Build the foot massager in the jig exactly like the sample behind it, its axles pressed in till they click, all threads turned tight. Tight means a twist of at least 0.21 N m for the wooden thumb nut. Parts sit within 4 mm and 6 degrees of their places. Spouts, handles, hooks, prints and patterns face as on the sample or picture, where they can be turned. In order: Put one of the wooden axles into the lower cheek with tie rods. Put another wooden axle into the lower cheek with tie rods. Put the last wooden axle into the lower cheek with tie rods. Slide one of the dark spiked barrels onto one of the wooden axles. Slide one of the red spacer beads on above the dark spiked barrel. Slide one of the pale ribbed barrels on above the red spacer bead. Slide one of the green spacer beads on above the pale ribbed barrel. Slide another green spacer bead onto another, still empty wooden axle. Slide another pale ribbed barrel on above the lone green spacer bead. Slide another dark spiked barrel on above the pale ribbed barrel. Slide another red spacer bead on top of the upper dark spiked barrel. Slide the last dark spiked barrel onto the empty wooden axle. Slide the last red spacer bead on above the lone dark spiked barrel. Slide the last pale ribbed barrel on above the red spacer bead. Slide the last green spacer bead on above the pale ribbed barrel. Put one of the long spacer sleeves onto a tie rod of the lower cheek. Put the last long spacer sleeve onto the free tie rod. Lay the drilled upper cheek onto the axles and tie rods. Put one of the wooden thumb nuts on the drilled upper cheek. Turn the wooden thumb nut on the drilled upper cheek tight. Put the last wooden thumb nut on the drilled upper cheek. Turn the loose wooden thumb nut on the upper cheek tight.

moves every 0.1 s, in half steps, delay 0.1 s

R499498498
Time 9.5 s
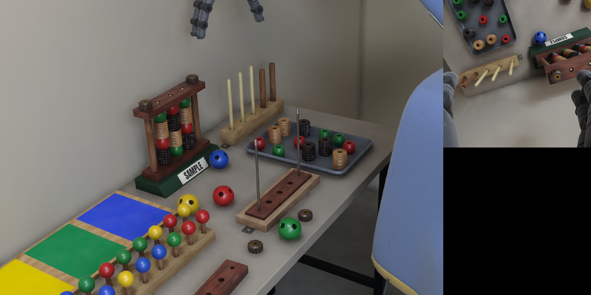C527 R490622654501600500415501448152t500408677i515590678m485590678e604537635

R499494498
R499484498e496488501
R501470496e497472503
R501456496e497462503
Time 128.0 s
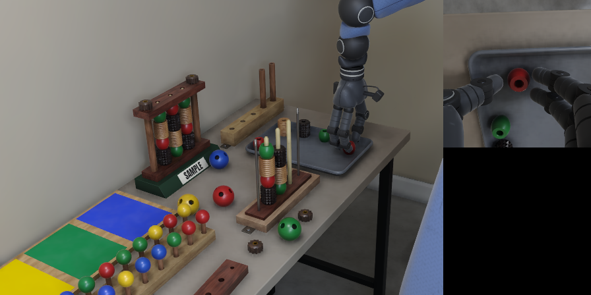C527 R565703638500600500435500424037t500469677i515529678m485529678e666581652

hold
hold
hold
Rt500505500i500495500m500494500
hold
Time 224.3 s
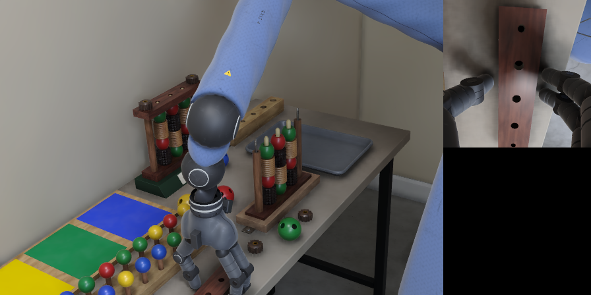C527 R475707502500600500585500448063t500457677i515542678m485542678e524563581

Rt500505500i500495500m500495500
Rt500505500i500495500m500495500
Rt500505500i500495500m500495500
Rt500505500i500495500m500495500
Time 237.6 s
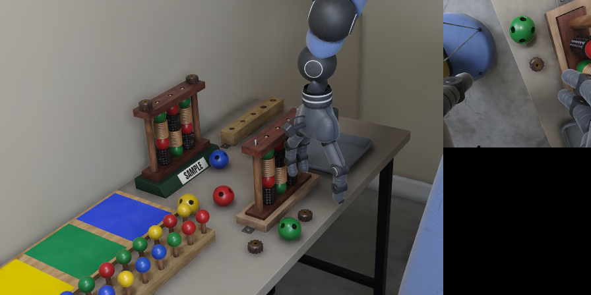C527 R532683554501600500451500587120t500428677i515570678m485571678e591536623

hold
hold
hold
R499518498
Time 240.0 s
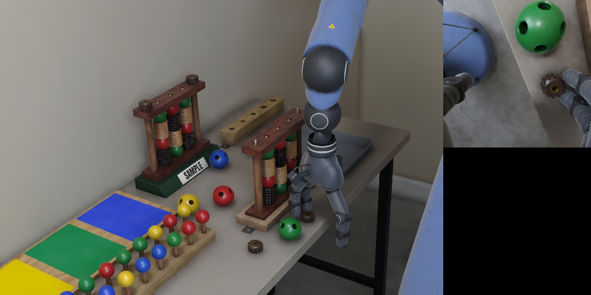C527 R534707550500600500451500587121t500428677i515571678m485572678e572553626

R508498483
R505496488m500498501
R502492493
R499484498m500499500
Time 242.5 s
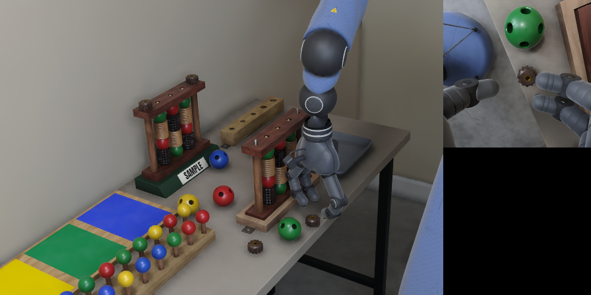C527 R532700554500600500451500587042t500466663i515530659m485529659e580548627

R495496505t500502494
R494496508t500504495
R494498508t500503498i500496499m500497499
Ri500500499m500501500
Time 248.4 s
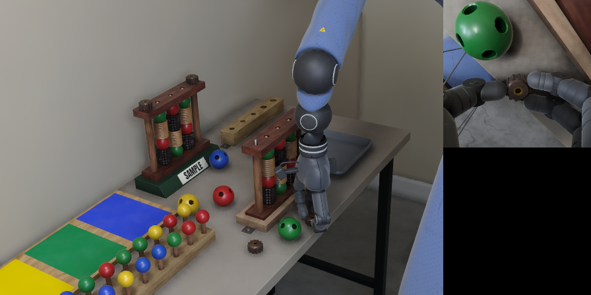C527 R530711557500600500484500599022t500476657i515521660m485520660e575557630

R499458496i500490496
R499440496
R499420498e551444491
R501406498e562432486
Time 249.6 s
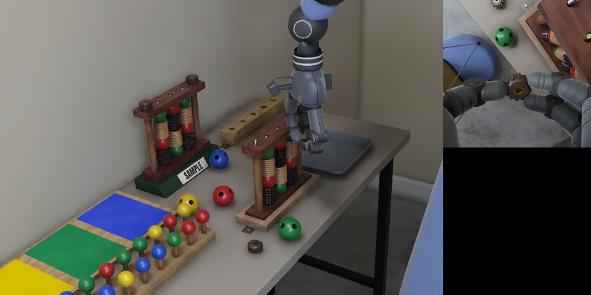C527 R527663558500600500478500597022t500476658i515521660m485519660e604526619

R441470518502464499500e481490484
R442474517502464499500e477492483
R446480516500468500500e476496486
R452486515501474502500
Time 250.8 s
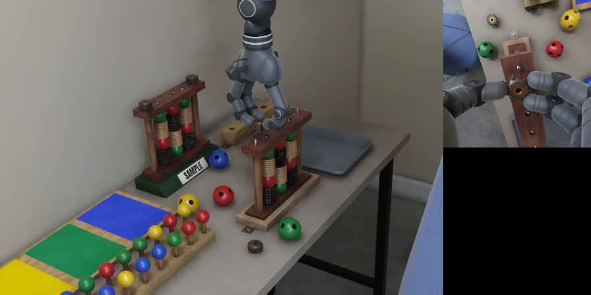C527 R504654567500600500437500578022t500476658i515521660m485519660e596523613

R486508485
R486512485
R489514490
R494514493
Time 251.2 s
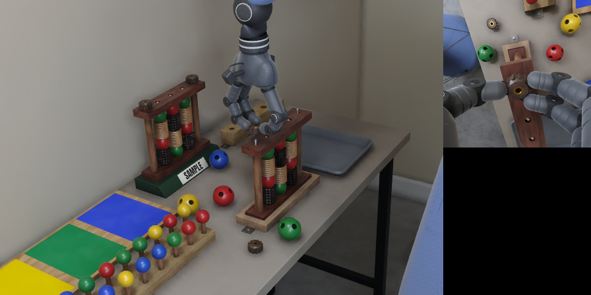C527 R501655565500600500437500578022t500476658i515521660m485519660e592524612

R499514496
R499514496
R499512496
R501508498
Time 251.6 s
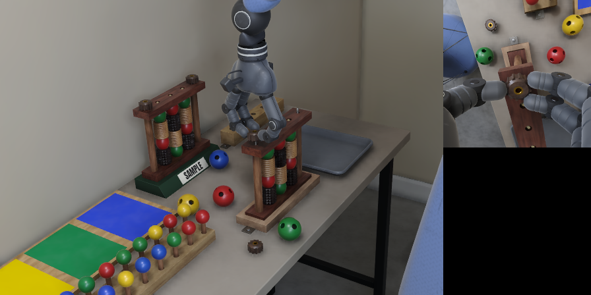C527 R500659564500600500437500578022t500476658i515521660m485519659e590526613

R501510498
R499510498
hold
hold
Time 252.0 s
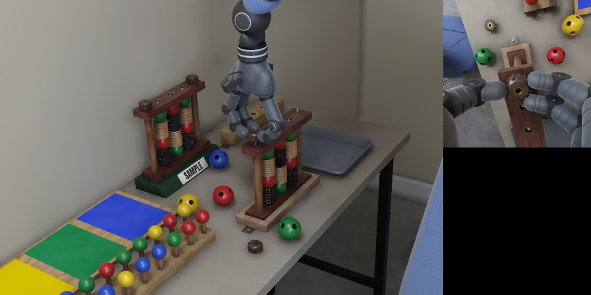C527 R500659564499600500437499578022t500476658i515521660m485519659e589526613

R501498498
R501484498
R507474502e517486495
R514470507t500505499i500491496m500495498e526484495
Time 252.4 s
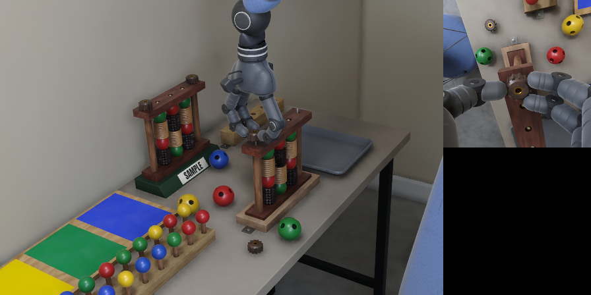C527 R500659565500600500437500578022t500476658i515521660m485519660e590526613

R516476506e523492502
R512486505
R505492503
R502496499
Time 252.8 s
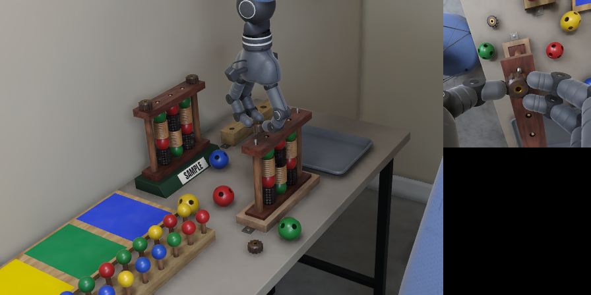C527 R503654566499600500437500578021t500476659i515521660m485518660e595523613

R501498498501500498500
R501498496t500507497i500491495
hold
Rm500495497
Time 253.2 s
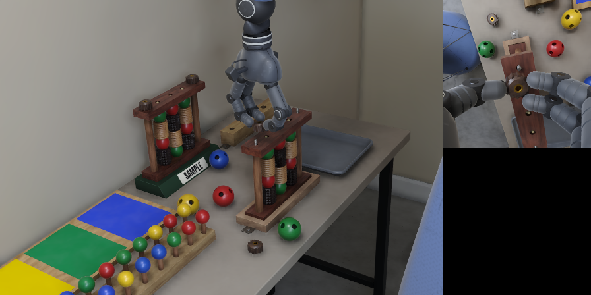C527 R504654567501600500437500578021t500476659i515521660m485518659e595523612

R492500494
R486502487t500508497
R486506485
R489510488t500508496i500490495
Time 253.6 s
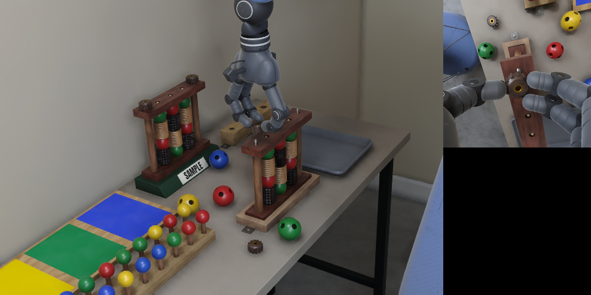C527 R502654566501600500437500578021t500476659i515521660m485518659e593523612

R494514493
R499514496499500502500t500509496
R501512498
R499510498m500494497
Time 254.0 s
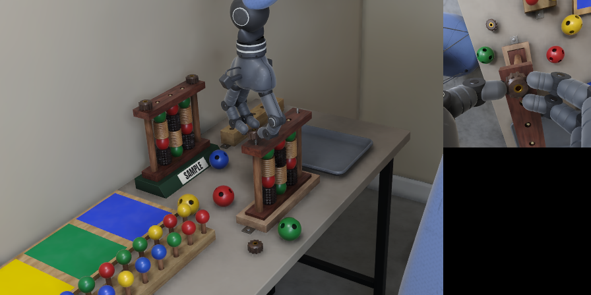C527 R500657564500600500437500578021t500476659i515521660m485518659e590525612

R499506496i500489494
R499508496
hold
hold
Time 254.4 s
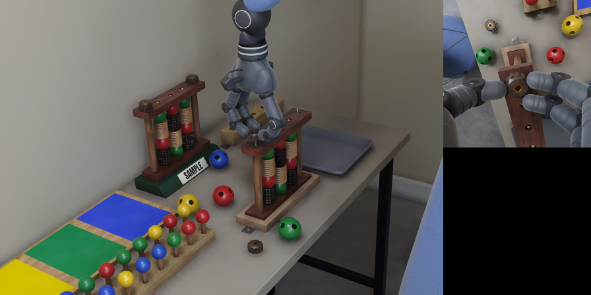C527 R501658565499600500437500578021t500475659i515521660m485518659e590526613

hold
R501494498
R501484498
R506476500
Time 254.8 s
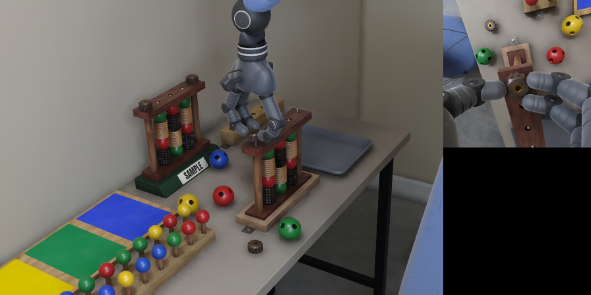C527 R500658565500600500437500578021t500476659i515521660m485518659e590526613

R514474505
R517480508
R512490507
R505496503
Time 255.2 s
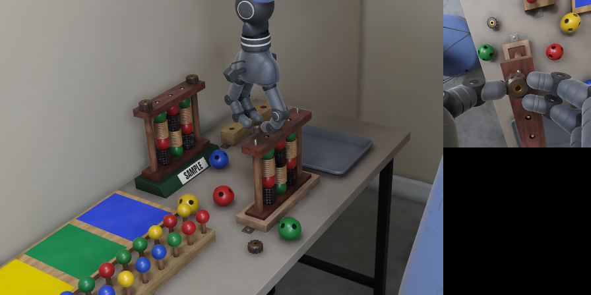C527 R503654566499600500437500578021t500476659i515521660m485518659e595524613

R501498498501500498500
hold
hold
R494502493
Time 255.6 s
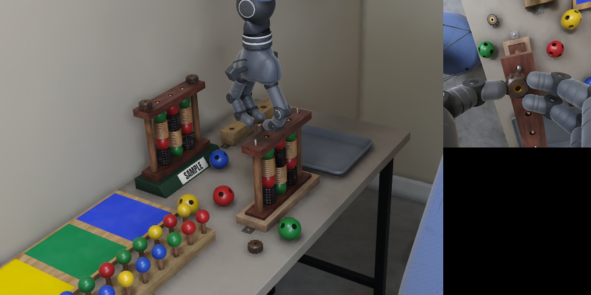C527 R503654567500600500437500578021t500476659i515521660m485518659e595523613

R487506489e484504496
R484510488e482504494
R487512489
R494512493t500510495i500490495m500495498
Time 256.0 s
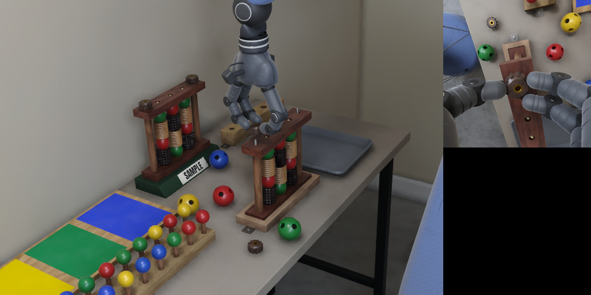C527 R501655565500600500437500578021t500476659i515521660m485518659e592524612

R499514496
R501512498
R499510498501500502500
R499508496
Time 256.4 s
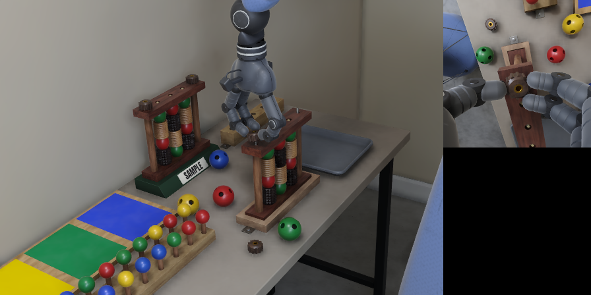C527 R501658565501600500437500578021t500476659i515521660m485518659e590525612

R501508496
hold
R499500496
hold
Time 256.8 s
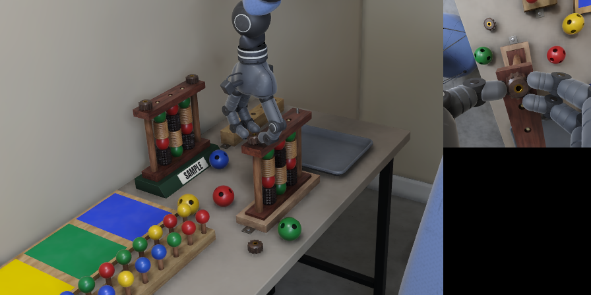C527 R501660565500600500437500578021t500476658i515521660m485518659e589526613

hold
R498498494500540500500
R498498494498582501500e494520516
R499500496498598501500
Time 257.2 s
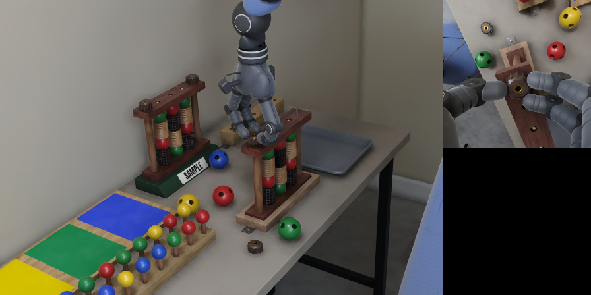C527 R501660565500600501446499584021t500476658i515521660m485518660e589527613

R499500496500598500500
R498500494500598500500e492522517
R497500495498600501500
R499500496498598501500
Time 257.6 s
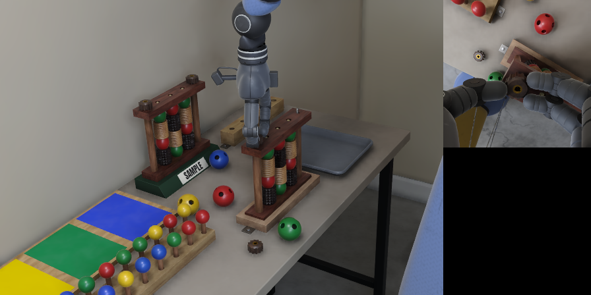C527 R500660564499600501526500597021t500477658i515521659m485519660e588531617

R499502496499598498500e494522516
R497502497499598498500
R497502497500598500500e494522516
R497502497498598501500
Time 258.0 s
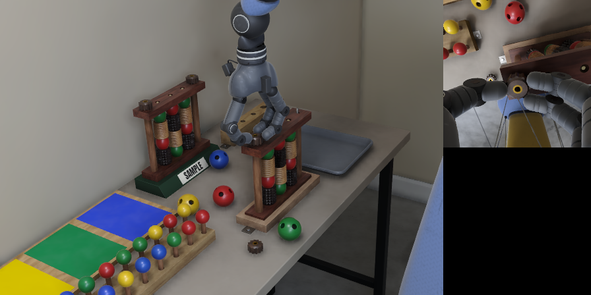C527 R500660564500600500584500554021t500477658i515521659m485519660e587535620

R497502497498598501500e496524518
R498502499500598500500
R498502499500598500500
R499502498500598500500e496522516
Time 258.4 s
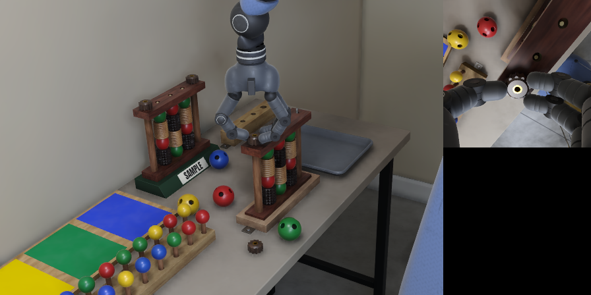C527 R500660565500600500599500483021t500477658i515521659m485519660e586539623

R499502498500598500500
R499502498500598500500e498522515
R499502498498598501500
R500502500500598500500t500508497m500493496e498522515
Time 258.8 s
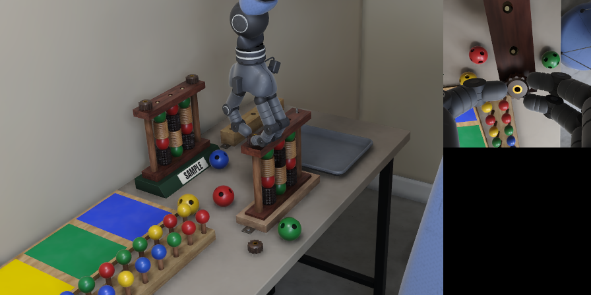C527 R500660565500600500561500421021t500477658i515521659m485519660e585543626

R500502500500598500500
R500502500500598500500e497520513
R502502499500598500500
R502502499500598500500e499520513
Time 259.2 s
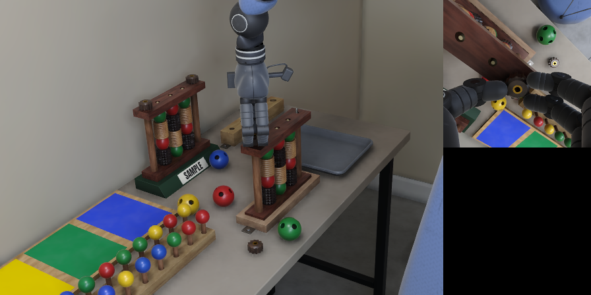C527 R500660565500600500492500400021t500477658i515521659m485519660e585547628

R502502499500598500500
R502502499500596500500
R502502499498594501500e499520513
R502502499498594501500
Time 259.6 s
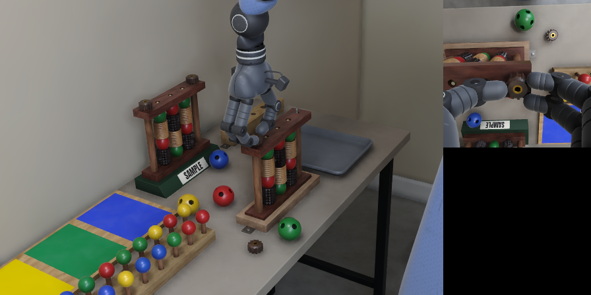C527 R500660565500600500428500431021t500477658i515521659m485519660e584551630

R501502498500592500500e502498501
R501502498500590500500e508480490
R503502497500592500500
R503502497500590500500e502510508
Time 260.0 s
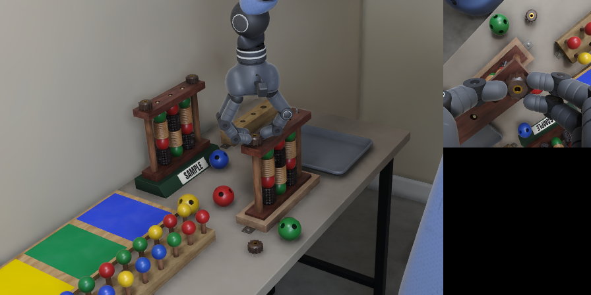C527 R500660565500600500400500493021t500477658i515521659m485519660e584550630

R500502500500562500500
hold
hold
R501502498500500500500
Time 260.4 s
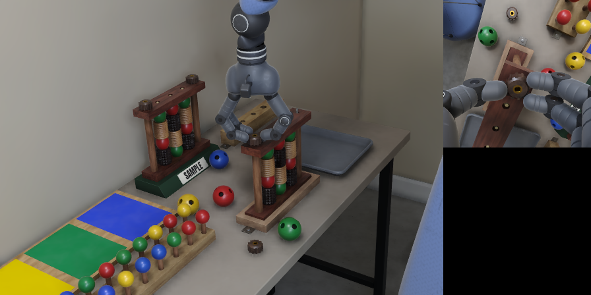C527 R500660565500600500404500529021t500477658i515521659m485519660e584551630

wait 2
Rt500506498i500493497m500494497
Rt500502499i500498499m500498499
Rt500499500i500501500m500501500
Rt500497500i500503500m500503500
Rt500496500i500504500m500504500
Rt500495500i500505500m500506500
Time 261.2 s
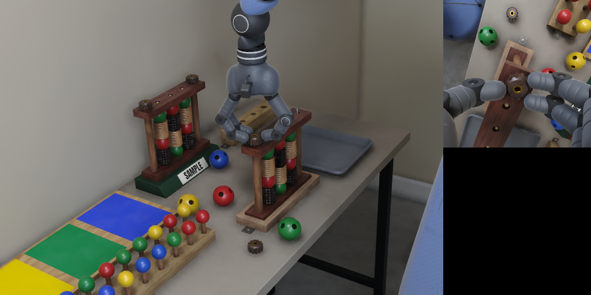C527 R500661565500600500404500529025t500474658i515522659m485521660e584551631

Rt500494500i500506500m500508500
Rt500497500
Rt500499501i500503501
hold
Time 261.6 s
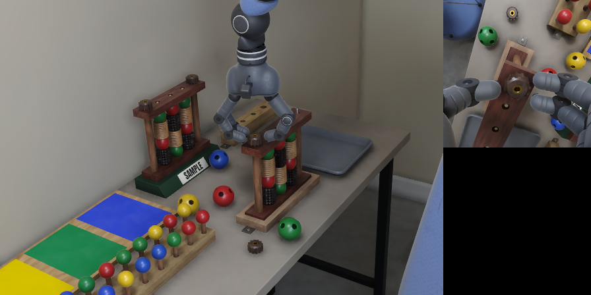C527 R500661565500600500404500529037t500469658i515528660m485529660e584551631

R501496498
R501494498e507490496
R501492496500492500500e510470485
R501492496502460499500e509462479
R501494498502428501500e509472485
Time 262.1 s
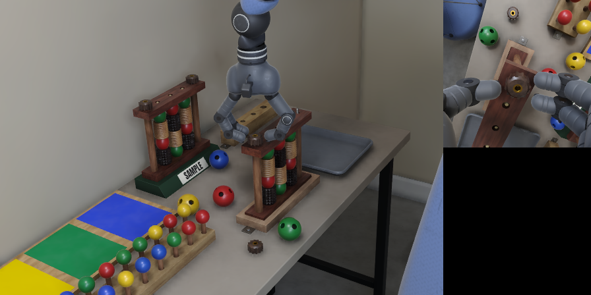C527 R501660565500600500404500527037t500469659i515529660m485529660e585547629

R499498498500414500500
R498498499500410500500e507488494
R498500499500406500500
R499498498500406500500e506484490
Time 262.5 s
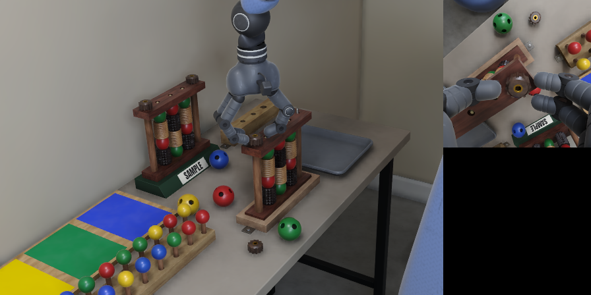C527 R500660565500600500405500467037t500469659i515529660m485529660e586542626

R499496496502406499500
R499496496502406501500
R499498496500406500500e504488493
R499498498500408500500
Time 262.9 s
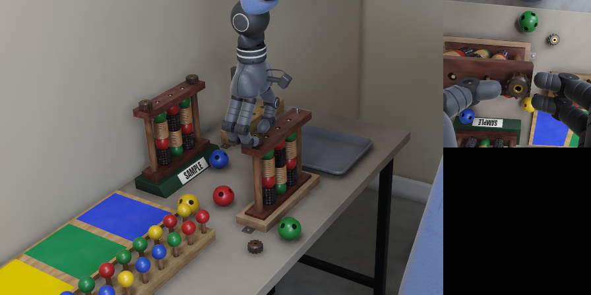C527 R500660565500600500450500413037t500469659i515529660m485529660e587539623

R499498496502408499500e500500500
R499498496502408499500
R499498496500408500500
R501498496500408500500e504486491
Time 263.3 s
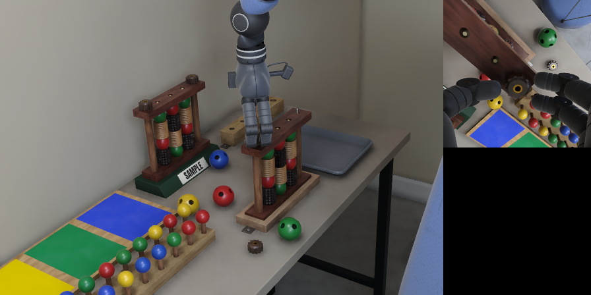C527 R500660565500600500518500402037t500469659i515529660m485529660e587537622

R501498496500404500500
R501498496502402501500e503482487
R499498496502400501500
R501496496500402500500e504482484
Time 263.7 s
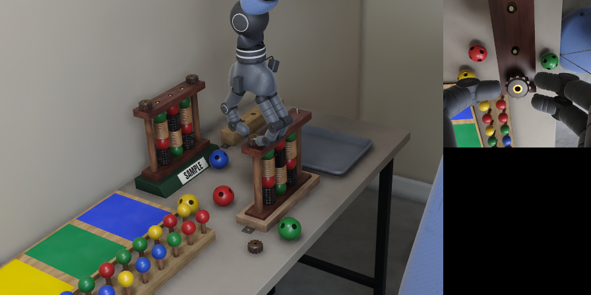C527 R500660565500600500578500438037t500469659i515529660m485529660e588533619

R501498496500402500500
R501498498500402500500
R501498498502402499500e502482485
R499498498502402501500
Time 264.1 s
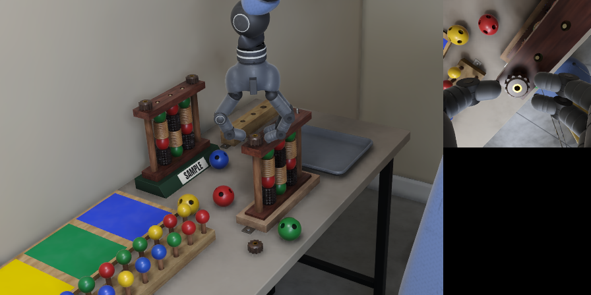C527 R500660564500600500600500498037t500469659i515529660m485529660e588529616

R500496494501402502500e506480482
R501498498500400500500
R501496498500400500500
R501498498500402500500e502484483
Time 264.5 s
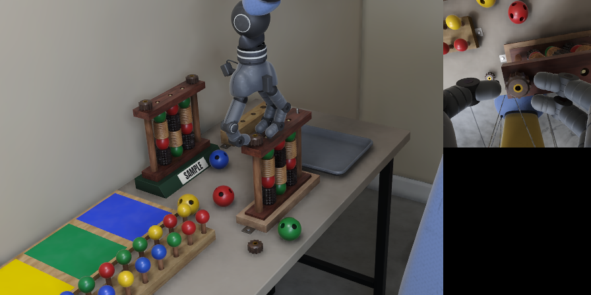C527 R500660564500600500568500573037t500469659i515529660m485529660e589524611

R501498498502402499500
R501498498502402499500
R501500498500402500500e502486483
R499502498500402500500
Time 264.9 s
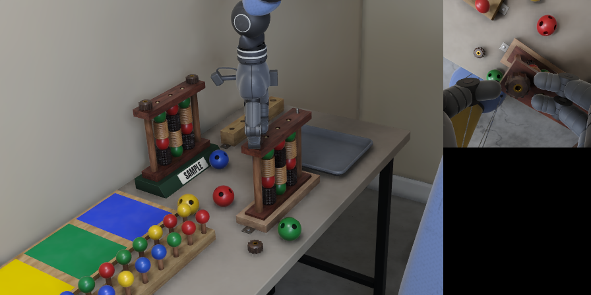C527 R501660564500600500501500600037t500469659i515529660m485529660e590520607

R499502498501402502500e501484479
R501500498500422500500
R501498498500460500500
hold
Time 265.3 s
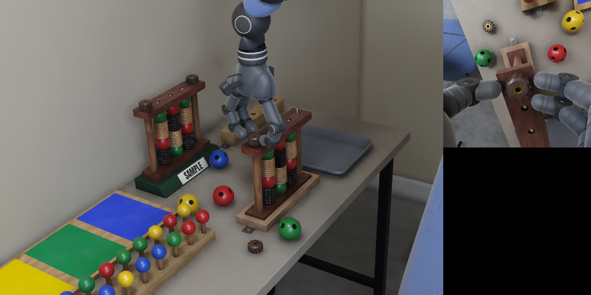C527 R501661565500600500437500578037t500469659i515529660m485529660e590516602

hold
hold
R501498498502500499500t500507500i500495500m500495500
hold
